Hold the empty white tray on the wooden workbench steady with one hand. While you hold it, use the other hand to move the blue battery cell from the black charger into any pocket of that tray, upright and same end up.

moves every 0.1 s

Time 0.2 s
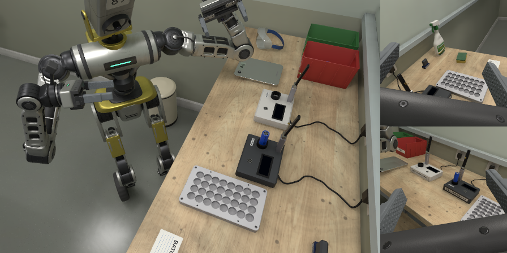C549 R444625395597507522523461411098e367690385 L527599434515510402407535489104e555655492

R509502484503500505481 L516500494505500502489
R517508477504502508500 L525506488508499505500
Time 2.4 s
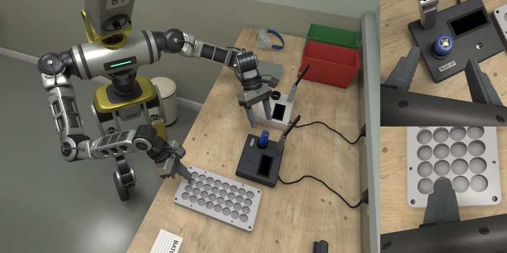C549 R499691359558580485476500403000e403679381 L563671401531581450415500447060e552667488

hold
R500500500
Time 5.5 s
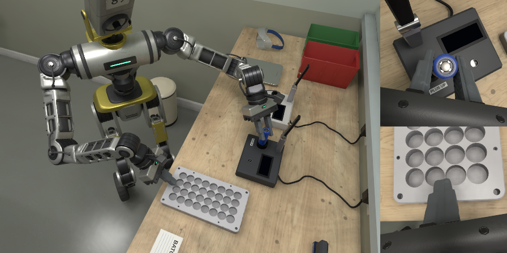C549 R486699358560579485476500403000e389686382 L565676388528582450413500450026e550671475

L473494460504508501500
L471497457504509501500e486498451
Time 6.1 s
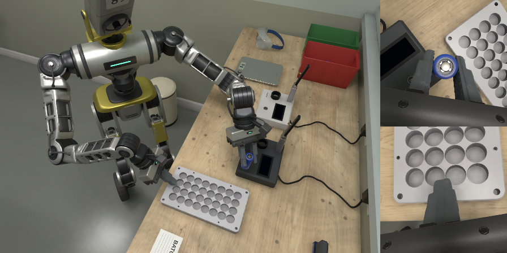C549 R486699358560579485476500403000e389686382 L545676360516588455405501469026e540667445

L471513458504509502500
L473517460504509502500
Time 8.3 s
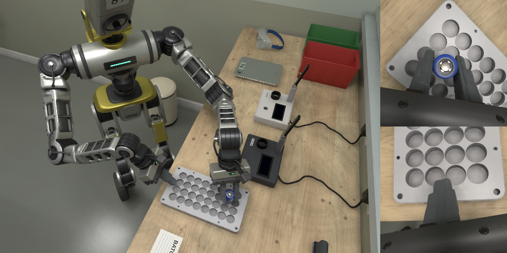C549 R486699358560579485476500403000e389686382 L531692339506591460401500484026e527665429

L501503499498500499500
L501503501493500499500
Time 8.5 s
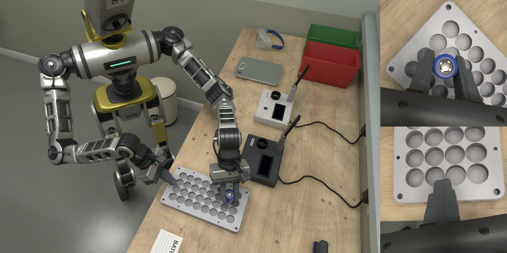C549 R486699358560579485476500403000e389686382 L531692339507590457401500484026e527666430

L500504503489500498500e508523519
L499505504488500498500
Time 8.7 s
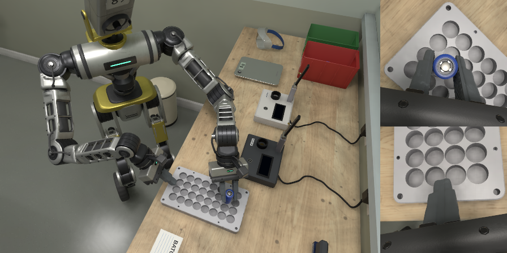C549 R486699358560579485476500403000e389686382 L530693340509586449401501484026e529671434

L500505503489500499500
L500503502
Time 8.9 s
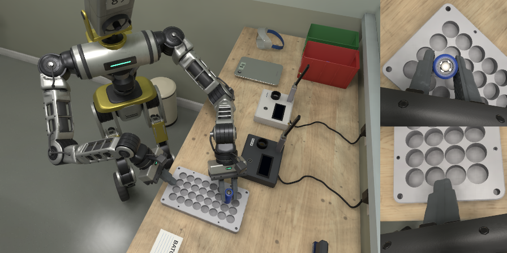C549 R486699358560579485476500403000e389686382 L530694341509581442401500484026e531675439

L500502501498500500500
hold
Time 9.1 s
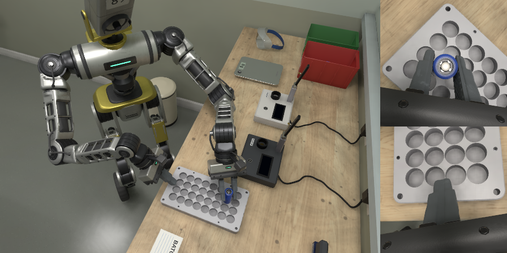C549 R486699358560579485476500403000e389686382 L530694341509581442401500484026e531676440

L500502499
L500502499501500500522
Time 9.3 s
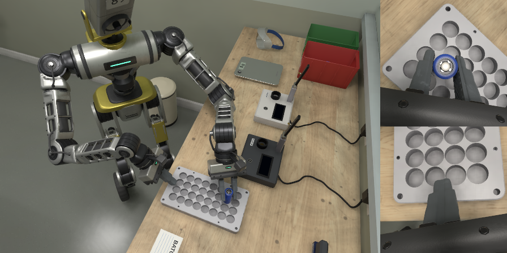C549 R486699358560579485476500403000e389686382 L530694341509581442401500484027e531676440

hold
hold
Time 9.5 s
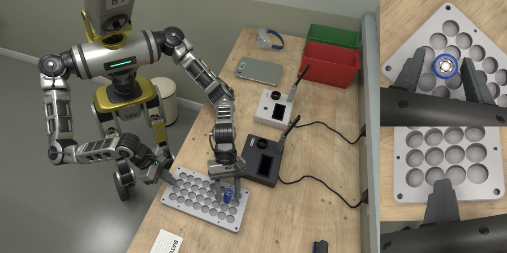C549 R486699358560579485476500403000e389686382 L530694341509581442401500484048e531676439

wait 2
L500499499
L500497500500500500507
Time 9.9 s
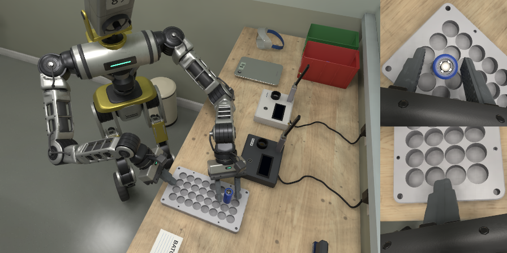C549 R486699358560579485476500403000e389686382 L530694341509581442401500484048e531676439

L500491503
R499505500 L500482507500500500521
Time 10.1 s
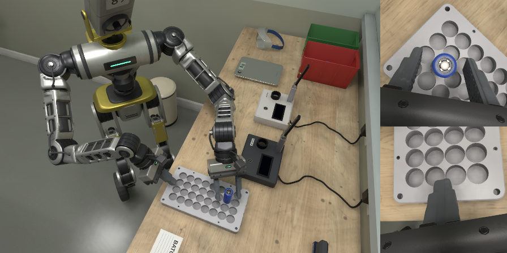C549 R486699358560579485476500403000e389686382 L530692342509581442401500484055e532675439

R496492500 L499471513
R493476501501500502540 L498462518500500500518
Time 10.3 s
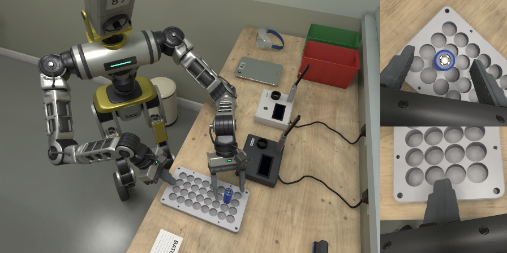C549 R485698358559580485476500403000e390685381 L530686344509581442401500484074e533673440

R486461504500500500540e499487492 L500458522
R479458506500500500540e494488492 L502460523501500500518
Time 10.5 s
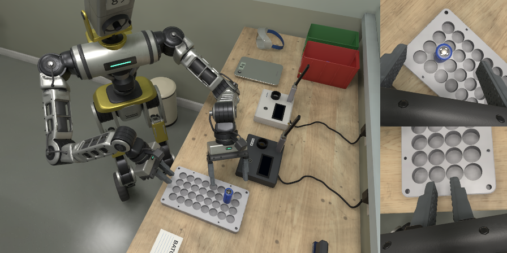C549 R483689359559580485476500403034e389682379 L530676349509581442401500484092e536670441

R476464506500500500540 L503468520
R478474505500500500540 L503477515
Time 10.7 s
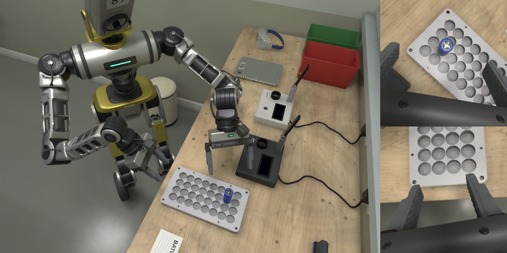C549 R477681361559580485476500403073e387680377 L530669354510581442401501484110e538667442

R487486503500500500538 L503488508
hold
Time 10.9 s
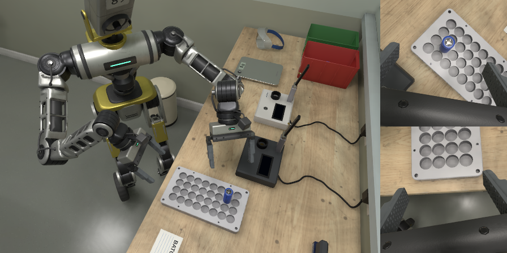C549 R474678361559579485476500403110e385679376 L531666356510581442401500484110e539666442

hold
L500500500
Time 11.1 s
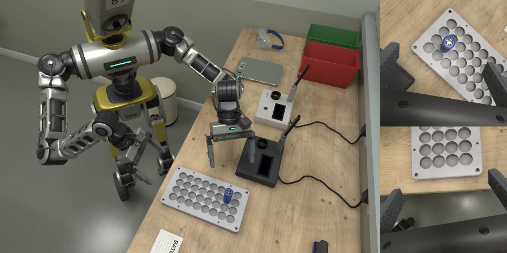C549 R474678361559580485476500403110e385679376 L531666356509581443401500484110e539666442

hold
hold
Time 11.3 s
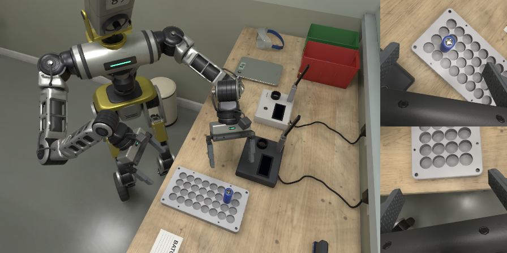C549 R474678361559580485476500403110e385679376 L531665356509581443401500484110e539666442

hold
hold
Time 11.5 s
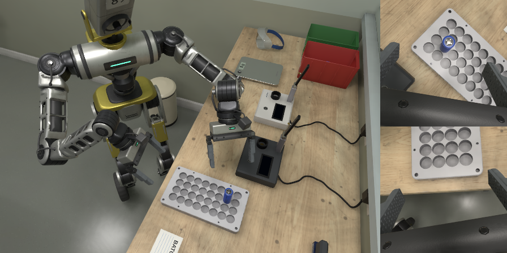C549 R474678361559580485476500403110e385679376 L531665356509581443401500484110e539666442

hold
hold
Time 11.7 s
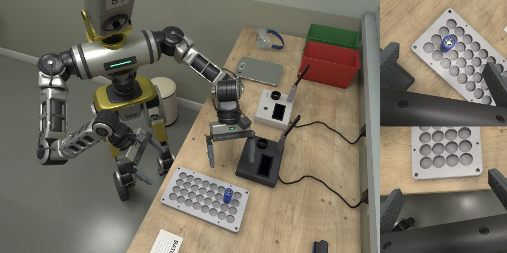C549 R474678361559580485476500403110e385679376 L531665356509581443401500484110e539666442

hold
hold
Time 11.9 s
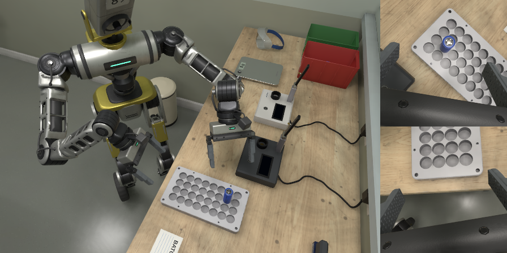C549 R474678361559580485476500403110e385679376 L531665356509581443401500484110e539666442

done
